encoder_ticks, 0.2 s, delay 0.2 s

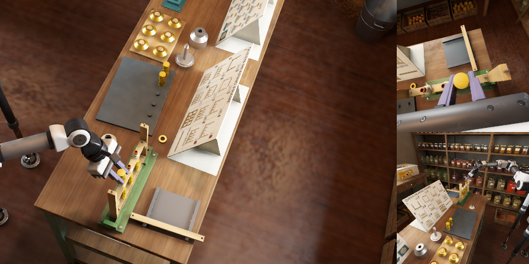R joints 75 102 -84 114 -101 64 46, 790 -128 1025, 57 -1 -82, -1 -100 0, 24. Torso joints 640. Base. Camera 1050 -661 2404, -6 49 -87, 94 32 12
2903,3212,1088,3351,897,2778,2572,24,640,0,0,2048

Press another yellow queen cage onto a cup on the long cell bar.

2901,3193,1059,3358,863,2763,2586,15,640,0,0,2048
